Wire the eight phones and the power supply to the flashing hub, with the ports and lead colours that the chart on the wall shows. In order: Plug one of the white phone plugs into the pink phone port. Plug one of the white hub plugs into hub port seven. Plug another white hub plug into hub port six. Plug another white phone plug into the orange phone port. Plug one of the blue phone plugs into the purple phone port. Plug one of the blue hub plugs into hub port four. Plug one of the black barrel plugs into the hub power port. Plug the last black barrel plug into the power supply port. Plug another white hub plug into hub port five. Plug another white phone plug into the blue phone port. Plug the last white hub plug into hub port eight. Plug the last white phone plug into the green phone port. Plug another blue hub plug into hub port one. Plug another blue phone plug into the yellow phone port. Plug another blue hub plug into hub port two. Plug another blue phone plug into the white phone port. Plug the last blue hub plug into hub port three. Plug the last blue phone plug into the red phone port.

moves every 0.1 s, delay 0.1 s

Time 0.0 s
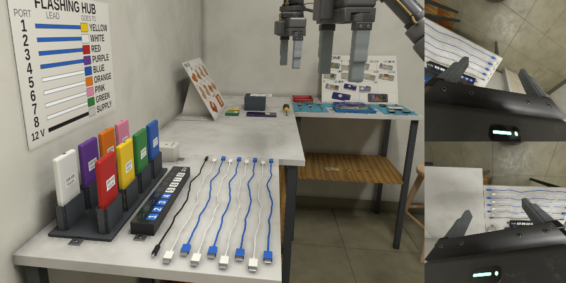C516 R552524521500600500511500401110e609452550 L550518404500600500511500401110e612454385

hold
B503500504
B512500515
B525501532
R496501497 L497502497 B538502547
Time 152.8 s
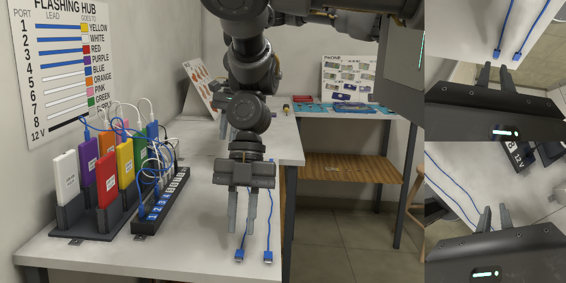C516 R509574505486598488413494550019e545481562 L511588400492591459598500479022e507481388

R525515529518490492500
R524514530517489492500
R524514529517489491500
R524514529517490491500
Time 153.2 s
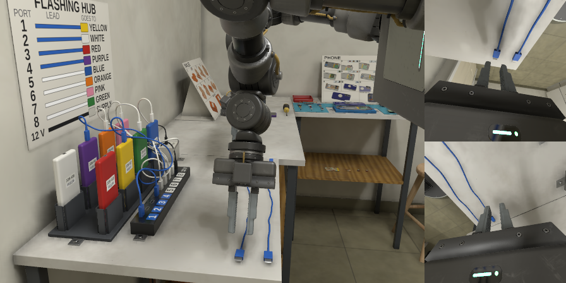C516 R518580517497599510407493536019e541480557 L511588400492591459598500479022e507481388

R524514528518490492500
R522512526516491493500e485505481
R518510522514492494500e485502479
R513507517510494495500e488500481
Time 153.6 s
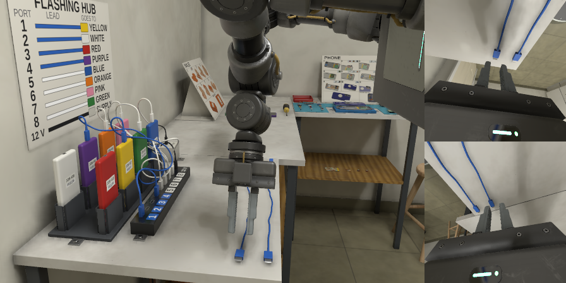C516 R527585527504595532402497522019e536483551 L511588400492591459598500479022e507481388

R509505511507496496500e491499486
R505501505e496498493
R502500502e498500495
hold
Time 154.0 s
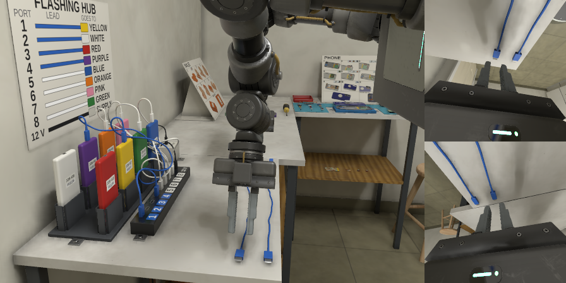C516 R531587532507591542401500516019e532483545 L511588400492591459598500479022e507481388

hold
R500500500500500500500
R500502500 L501502500
R500505500 L501505500
R500510500 L500510500499500500500
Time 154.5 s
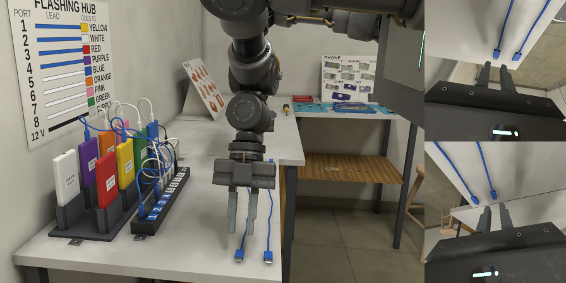C516 R531588533507591542401500516019e532483545 L511588400492591459598500479022e507481388

R500516500500499501500 L499515499499499500500
R500519500 L499519499
R500519501 L500519500
R500515500 L500515500
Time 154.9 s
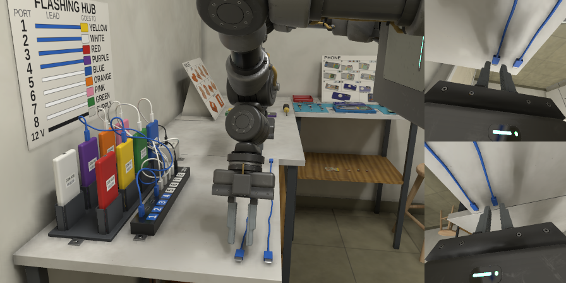C516 R531594533506591542401500515019e531487545 L511594400492591458598499480022e507486389

R500511500 L500510500
R500506500 L500506500
hold
hold
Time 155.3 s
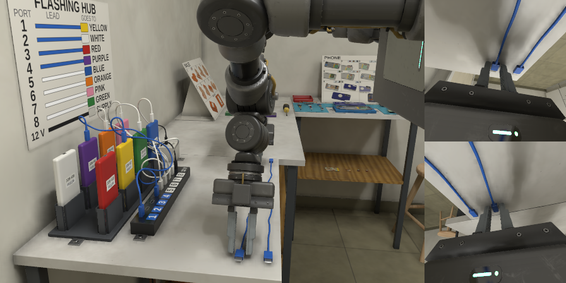C516 R531598533506591542401500515019e531491544 L511598400492591458598500480022e507490390

hold
R500500499500500500481 L500500499500500500478
hold
hold
R500500500
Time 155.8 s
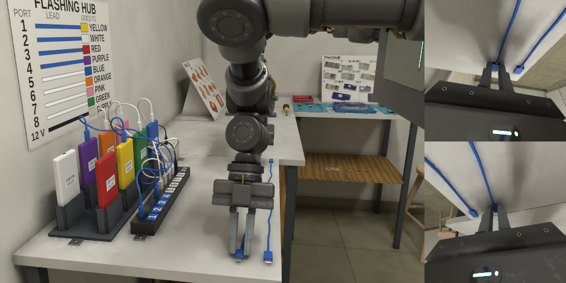C516 R531598533506591542401500515012e531491544 L511598400492591458598500480015e507490390

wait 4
R500497500 L500497500
R500494499499500500500 L500494501501499500500
R500489497497501501500 L500489502503498500500
R499485495493501501500 L501485504506497499500
R498481492489503502500 L501482508511496498500
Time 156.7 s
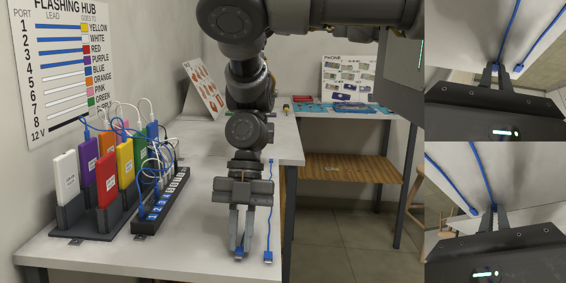C516 R531596532506591541401500515011e532490545 L510596400492591460598500481015e507488388

R496479488485504502500 L500480510515495498500
R492477484483505504500 L498481512518493499500
R488476480482506505500 L496483511519491499500
R483476477482508506500e528495530 L492487510519490500500e500490454
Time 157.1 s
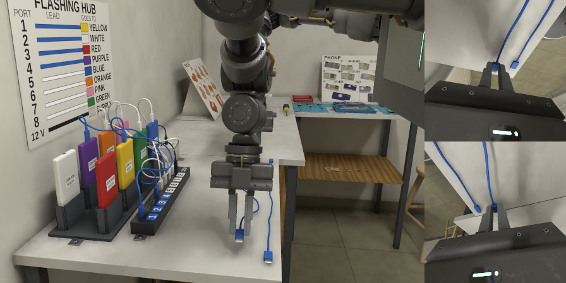C516 R529588528504597524402499520011e540483556 L510589404496597476599501488015e506481376

R479475475482510507500 L489489509519489502500
R477475474482511507500 L487490509518488503500
R475474473482512508500 L487491508518487503500
R474473472483512507500 L486491507518487503500
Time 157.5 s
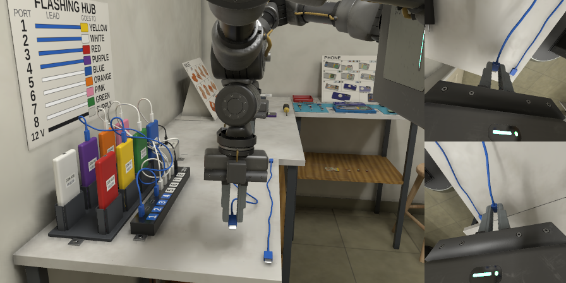C516 R522578519497600500405497532011e549480566 L507584408496600500600504503015e506478359

R474473473483511507500 L486491507518487503500
R473473473483511508500 L485491507518487503500
R473474473483511508500 L485491507518487503500
R472474471484512508500 L485490507518487504500
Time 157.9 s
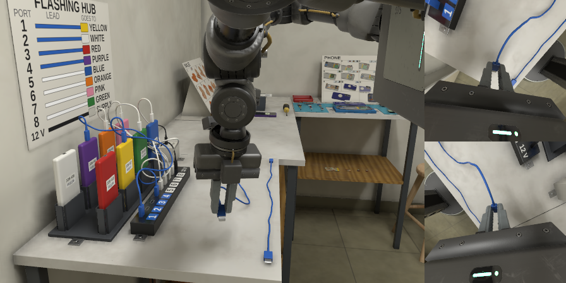C516 R512568508486597479412497547011e554480570 L501580410490597522598505521015e508481342

R471474469485513509500e500500499 L485490507518487504500
R468476465487514510500e493499494 L485491507517487504500
R467479462489515511500 L484492507516487504500
R464480458491516511500 L483493508515486506500
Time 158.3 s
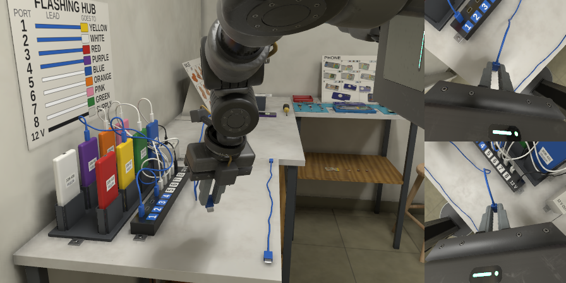C516 R501558497470589465421498561011e554480570 L495577413480589541592503539015e513487329

R463481457492516512500 L482495510514485507500
R463481456493516512500 L482498511511484509500
R463482457493517512500 L482500512510483509500e498519503
R463481457492517512500 L482500513509482510500
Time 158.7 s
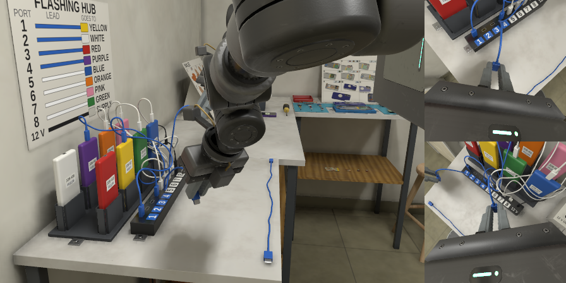C516 R487551480450579463436495577011e545480561 L489575417464578551583502556015e515495323

R463482457492517512500e467494453 L481501513509482510500
R463481457493517512500e468493448 L481501513508482511500
R463481457493517512500 L481501513508482511500
R467483461494516510500 L482500512508482510500
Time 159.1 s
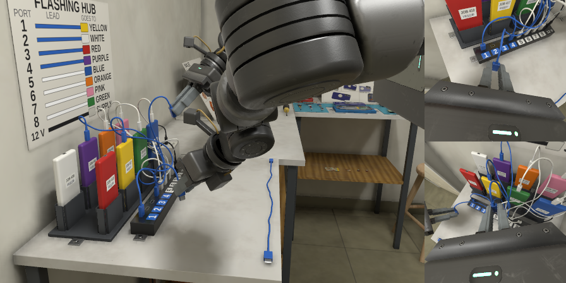C516 R472544464432566469456496590011e532478544 L481575422442566548567504574015e513503328

R472485467494514509500 L482500512509482510500
R480488476496510507500 L482500512508482510500
R487492485498507505500 L482502511507482510500
R493496493499503503500 L481504512506482509500
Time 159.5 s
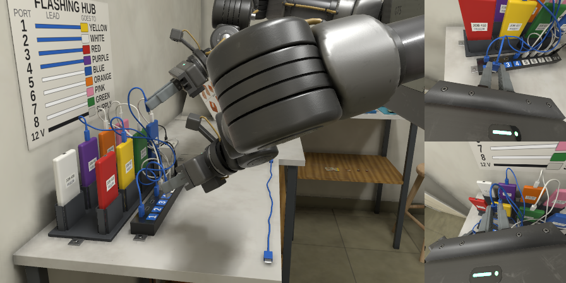C516 R461538451420556478473500596011e524478526 L474575426424553538546503589015e512514334

L480507513505483507500
L481510513503485505500
R501500501500500500500 L482511511502487503500
L487509507501490501500
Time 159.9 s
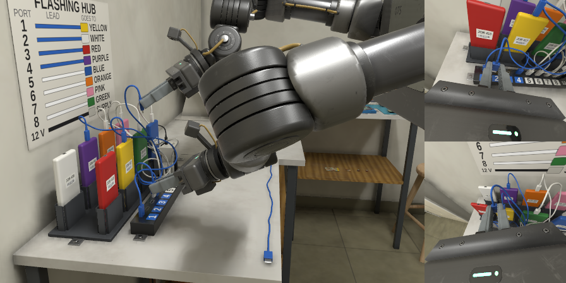C516 R459537449418553480476500597011e523478523 L466578430413544523525500597015e510520348

L491506504500493500500
L496503502
hold
L500500501
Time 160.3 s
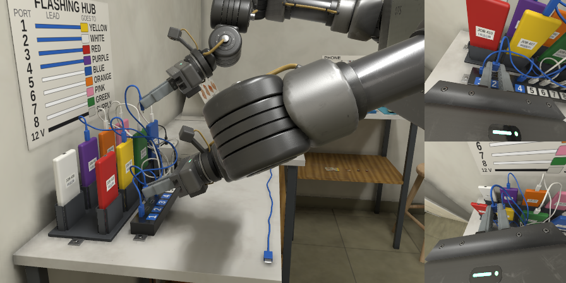C516 R460537449418553480476500597011e523478523 L463581432411543514515499599015e511527353

hold
hold
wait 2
L500499501
hold
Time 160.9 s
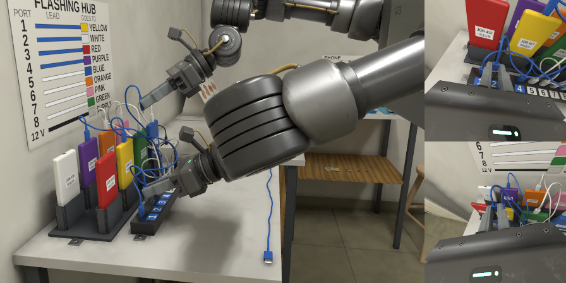C516 R460537449418553480476500597011e523478523 L462581433411543514515499599015e511527353

hold
L500500500
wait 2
L500503502
L500506504500500501500
L500509506
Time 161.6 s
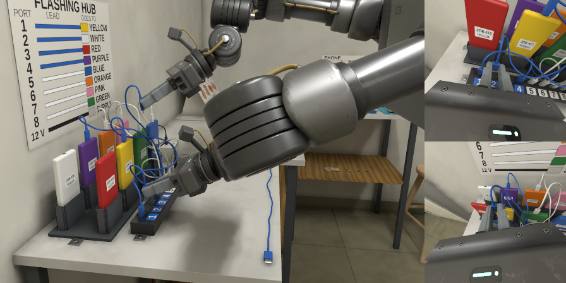C516 R460537449418553480476500597011e523478523 L462581433411543514515499599015e511527354

L500509505
L500510503
L501509501
L500508500
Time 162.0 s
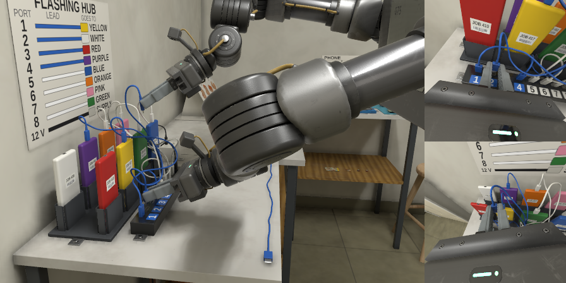C516 R460537449418553480476500597011e523478523 L462585435410542514515500599015e510527358

L500508500
L500508499
L500510500
L500512500499500499500
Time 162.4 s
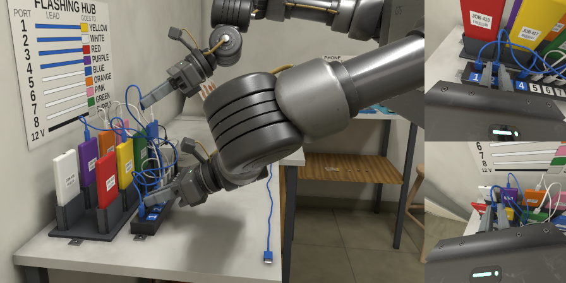C516 R460537449418553480476500597011e523478523 L462587435410541514515500599015e510527359

L500513500
L499512500
hold
L500506500
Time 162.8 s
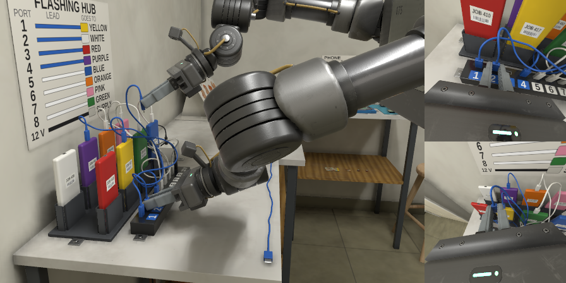C516 R460537449418553480476500597011e523478523 L462589435410541513515500599015e510527361

R498501500 L500503500
hold
hold
hold
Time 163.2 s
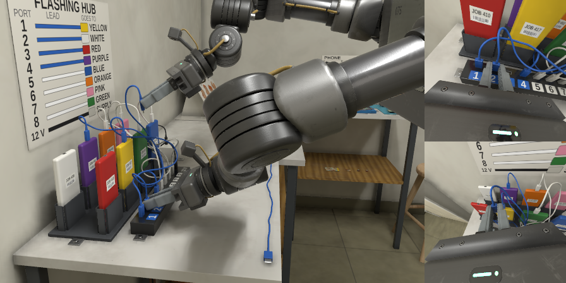C516 R460537449418553480476500597011e523478523 L462589435410542513515500599015e510528360

hold
hold
L500500500
L500498500
hold
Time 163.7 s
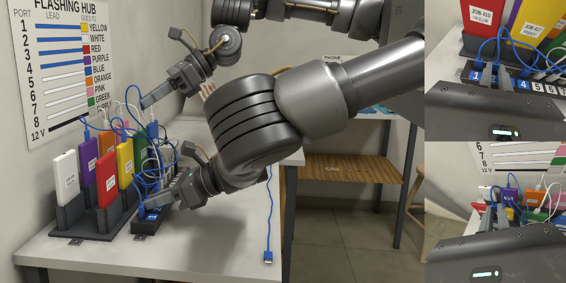C516 R460537449418553480476500597011e523478523 L462589435410542514515500599015e510528360

hold
hold
L500499500500500501510
hold
hold
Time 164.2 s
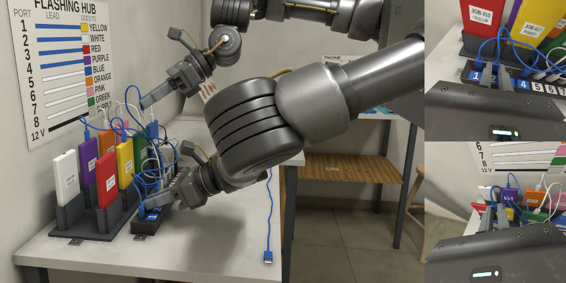C516 R460537449418554480476500597011e523478523 L462589435411543514515500599015e511528359

L500500500500500500500
hold
hold
hold
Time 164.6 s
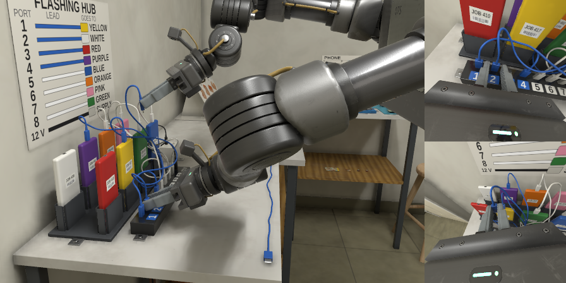C516 R460537449418553480476500597011e523478523 L462589435410542514515500599025e510528359

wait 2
L504498500
L508495499
L515491497500501500500
R500500499 L519489496500502499500
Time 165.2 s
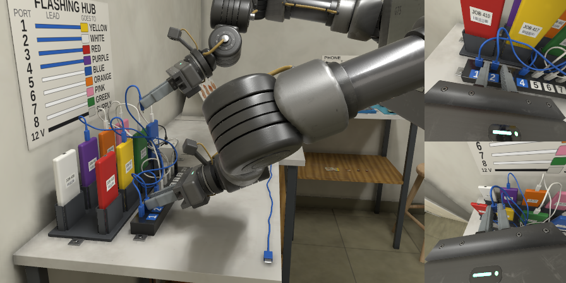C516 R460537449418554480476500597011e523478523 L464588435410542514515500599025e510527359

R499500497500501501500 L522489495499506498500
R497501493500503501500 L521490493499509497500
R493502487500507503500 L519493492498514496500
R489502479500510504500 L516496491498517495500e499478472
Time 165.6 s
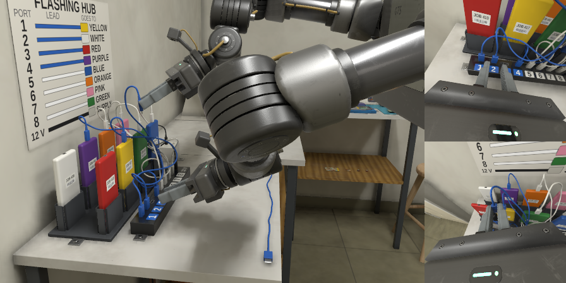C516 R459537447417553482478500598011e523478521 L472583433413545521524501597025e509522355

R485504471500514506500 L514498491497519494500e501479469
R481504466500516507500 L514499490497520494500e506486462
R476506467500516507500 L514499490497521494500e509489459
R469507473500515505500 L514499490497521493500e510487460
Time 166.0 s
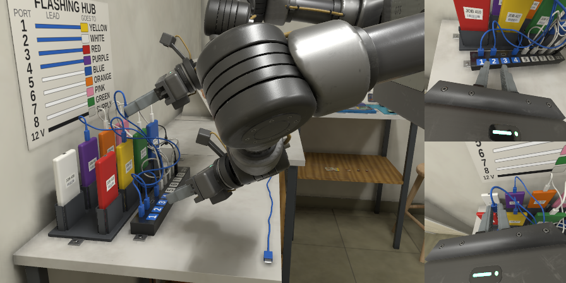C516 R453539437411546497496499600011e519481500 L478583429424552540547502588025e509514344

R461509483500513504500 L513498488496520493500e510483463
R456511491500510502500 L513498485495520493500e511482466
R456513498500507501500 L513499477492519493500e511476467
R459514500500504501500 L513498471490517493500e510471472
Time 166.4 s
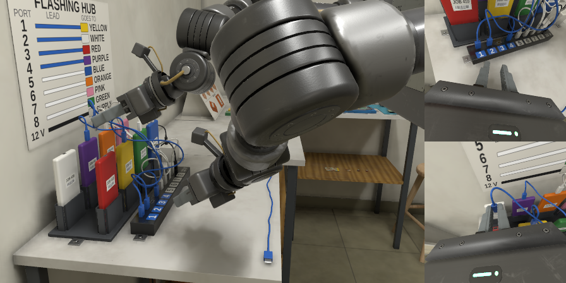C516 R438543430411543511512499599011e520488479 L483582424442561554569501572025e513509329

R466513503500502501500 L512497465488516493500e512472471
R474511504 L512497461487515492500e514475472
R482508503 L511497459486515492500e512473476
R488505502 L511497459486515492500e510471483
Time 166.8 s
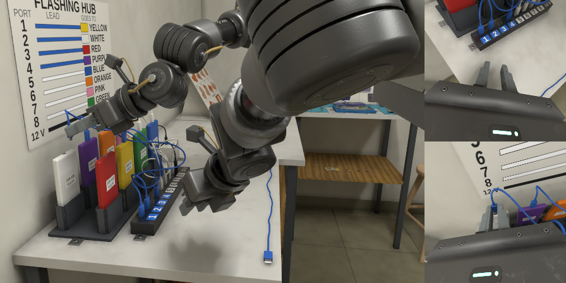C516 R425548431411543514516499599011e522495471 L488581410460574555583504556025e518499318

L510497459486516493500e510474486
R498501502 L510497459486515493500e512481484
L511497458486515493500
L510497458486515493500
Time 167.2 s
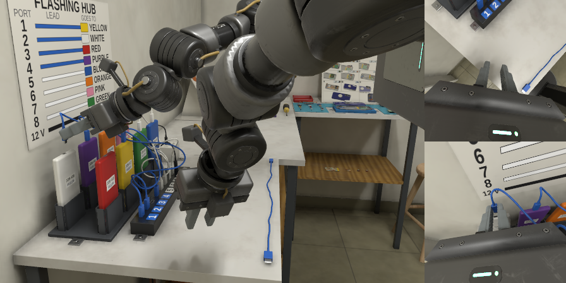C516 R423549431411543514515499599011e522497469 L493580395478586547593504537025e523490311

L509497462487514494500e506486494
L508497467488512494500e504493496
L506498476491509496500
L503498484494506497500
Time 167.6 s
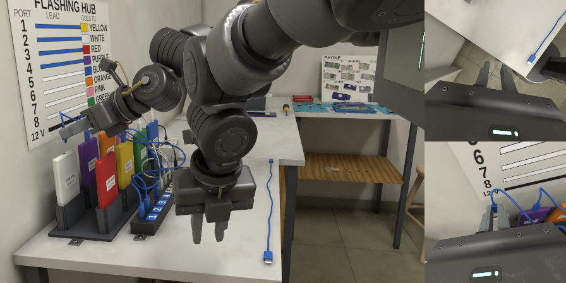C516 R423549431411543514515499599011e522497469 L496579381492593535598501520025e526485307

R500499500 L501499492
L500500497
L500501499499500500500
hold
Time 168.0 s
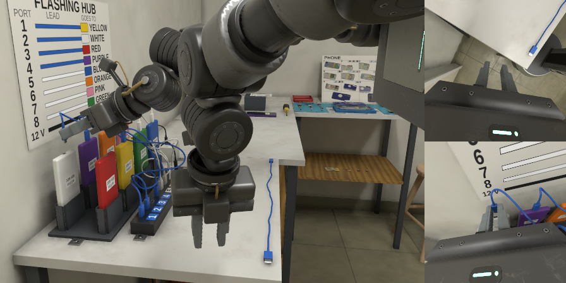C516 R423549431411543514515499599011e522497469 L497579378495595532599499516025e527484307

hold
R500502498499500500500
R499505496e499508499
R499508495e500512499
R499510496
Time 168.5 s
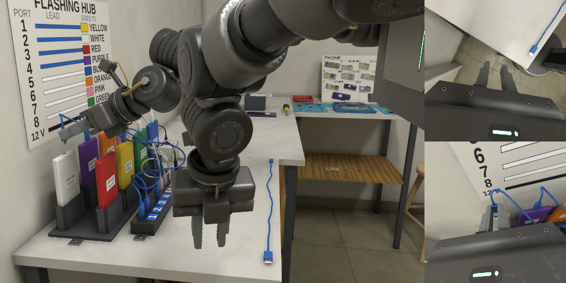C516 R423549430411543514515500599011e522498469 L497579378495595531599500516025e526484307

R499509498
R500508499
R500507500
R500508500e500508501
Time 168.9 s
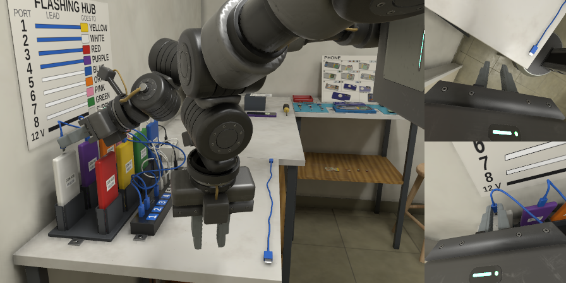C516 R423553429411543514515500599011e523501468 L497579377495595531599500516025e526484307

R500509500e500510503
R501511500e500511504
R500513500
R500514500
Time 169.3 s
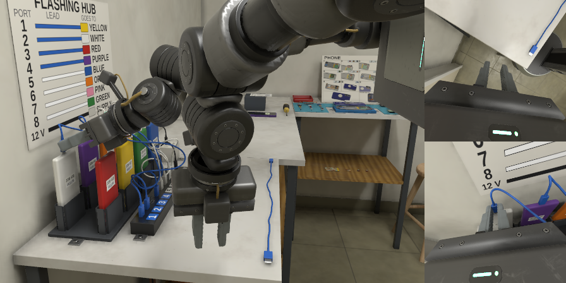C516 R423555429410541514515500599011e523504468 L497578378495595531599500516025e526484307

R500514500
R500510500
R500507500
R499504500
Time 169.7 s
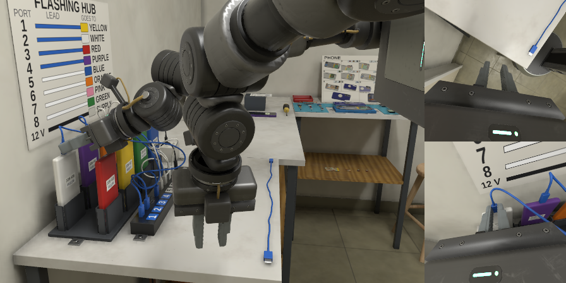C516 R423556429409540514516500599011e523506469 L497578378495595531599500516025e526484307

hold
hold
hold
R500501500
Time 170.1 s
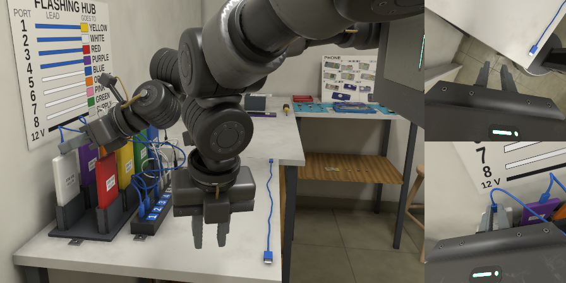C516 R423556429410542514515500599011e523505469 L497579378495595531599500516025e526484307

R500499500
hold
hold
hold
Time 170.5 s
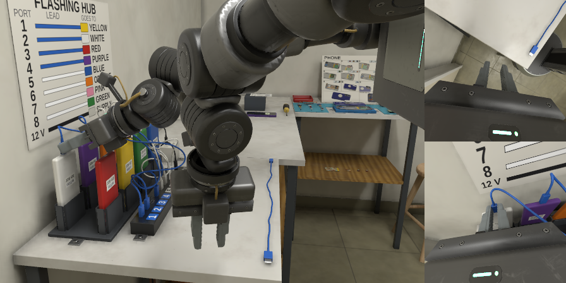C516 R423556429411543514515500599011e523504469 L497579378495595531599500516025e526484307

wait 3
R500500500500500500510
R500500500500500500508
hold
hold
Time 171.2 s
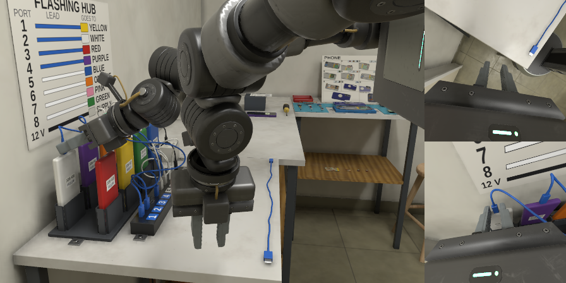C516 R422555429411543514515500599021e523504469 L497579377495595531599500516025e526484307

hold
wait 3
R501500501
hold
hold
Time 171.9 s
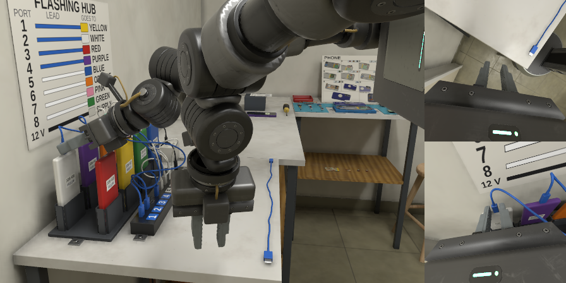C516 R423556429411543514515500599019e523505469 L497579377495595531599500516025e526484307

hold
R504498500
R509495499
R516491498500499500500 L502500502498501500500
R524489497500498499500 L505501504496501500500
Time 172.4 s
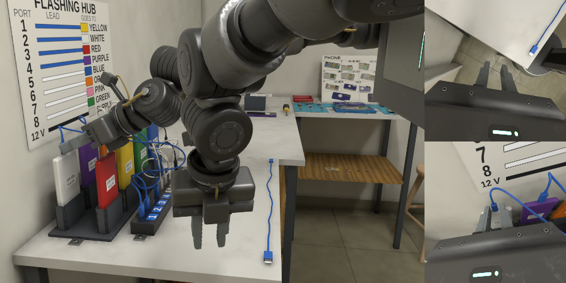C516 R424555429411543514515500599019e522504470 L497579377495595531599500516025e526484307

R535488497500495498500 L509503508493503500500
R544489497500491497500 L513505511490504500497
R551490499500486496500 L517506514487505500500
R555495504500483495500 L519506515485506500500
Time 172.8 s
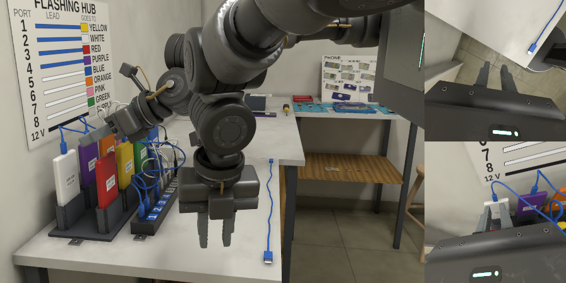C516 R436551428411545508509500600019e519499481 L500580380496597524599501513025e522483313

R554500513501482495500 L520506516484507500500
R550504523501481495500e501487562 L520507516483507500500
R544508533502481495500e506487569 L520507516483506500500
R542512540502480494500 L520506516483506500500
